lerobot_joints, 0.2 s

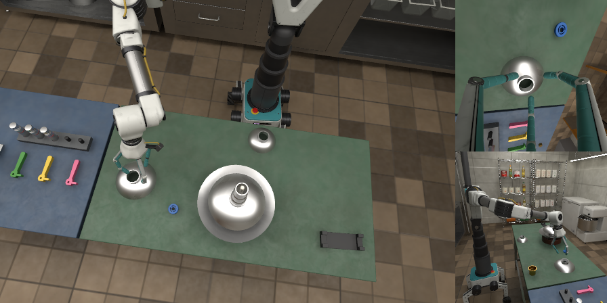R joints 87 68 -102 88 76 -62 54, 634 -551 110, 25 -11 -96, 85 -46 27, 65, tips 0 -39 199, 34 19 200, -34 19 199. Torso joints 375. Base. Camera 913 -261 1105, -35 3 -93, -3 100 5
{"j1.pos": 86.6, "j2.pos": 67.6, "j3.pos": -102.1, "j4.pos": 88.0, "j5.pos": 75.8, "j6.pos": -62.3, "j7.pos": 53.9, "grip.pos": 37, "thumb_x.pos": 0.0, "thumb_y.pos": -38.9, "thumb_z.pos": 199.1, "index_x.pos": 33.9, "index_y.pos": 19.1, "index_z.pos": 199.6, "middle_x.pos": -33.7, "middle_y.pos": 19.3, "middle_z.pos": 199.0, "t1.pos": 375.4, "forward.pos": 0.0, "left.pos": 0.0, "turn_left.pos": 0.0}

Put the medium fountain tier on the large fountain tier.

{"j1.pos": 86.8, "j2.pos": 64.4, "j3.pos": -102.9, "j4.pos": 78.6, "j5.pos": 81.8, "j6.pos": -64.9, "j7.pos": 49.8, "grip.pos": 37, "thumb_x.pos": 0.0, "thumb_y.pos": -39.1, "thumb_z.pos": 199.2, "index_x.pos": 34.0, "index_y.pos": 19.0, "index_z.pos": 198.9, "middle_x.pos": -34.0, "middle_y.pos": 19.5, "middle_z.pos": 199.0, "t1.pos": 376.2, "forward.pos": 0.1, "left.pos": 0.0, "turn_left.pos": 0.0}
